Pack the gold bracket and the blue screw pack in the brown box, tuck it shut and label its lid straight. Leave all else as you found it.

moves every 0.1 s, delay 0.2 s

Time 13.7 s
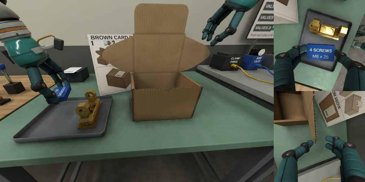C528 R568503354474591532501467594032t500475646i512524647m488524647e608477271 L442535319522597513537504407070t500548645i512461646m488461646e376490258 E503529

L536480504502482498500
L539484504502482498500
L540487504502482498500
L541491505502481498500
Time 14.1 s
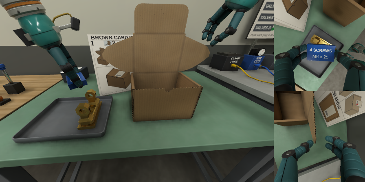C528 R568503354475591532501467594032t500475646i512524647m488524647e608477271 L457525321520595522561505421070t500548645i512460647m488460646e383489267 E503529

L541493505502481497500e537507524
L541495505502481498500e540507523
L541496505503482498500
L542497505503482498500
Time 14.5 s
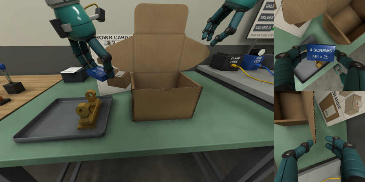C528 R568503354475591532501467594032t500475646i512524647m488524647e608477271 L475521323516594530581504442070t500548645i512460647m488460646e398491278 E503529

L542499505502481498500e541490518
L542500506502482498500e542489516
L542501506503482497500t500489500e544488514
L542504505503481497500e544488511
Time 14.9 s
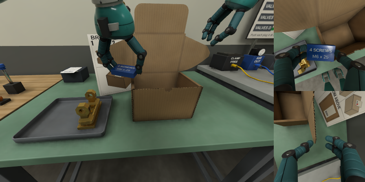C528 R568502354475591532501467594032t500475646i512524647m488524647e608477271 L491521325510593535593504463070t500548645i512460647m488460646e416490287 E503529

L541502507503482498500
R500499500 L539505507502483498500
L535507506502484498500e542495500
L522505504502490498500e526491500
